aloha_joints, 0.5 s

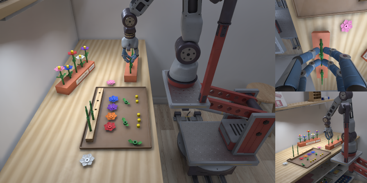R joints 6 1 141 -16 39 10, 604 -78 142, -1 -18 -98, 100 -5 0, 6, tips 18 -10 147, 18 13 147, -18 8 146, -18 -8 146. Torso joints 358. Base. Camera 576 927 658, -1 -80 -60, -100 1 1
[0.108, 0.014, 2.465, -0.287, 0.676, 0.169, 0.05, 0.018, -0.010, 0.147, 0.018, 0.013, 0.147, -0.018, 0.008, 0.146, -0.018, -0.008, 0.146, 0.358, 0.000, 0.000, 0.000]

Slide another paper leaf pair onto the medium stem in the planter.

[0.106, -0.036, 2.432, -0.261, 0.756, 0.136, 0.17, 0.018, -0.019, 0.146, 0.018, 0.021, 0.146, -0.018, 0.017, 0.146, -0.018, -0.017, 0.146, 0.358, 0.000, 0.000, 0.000]
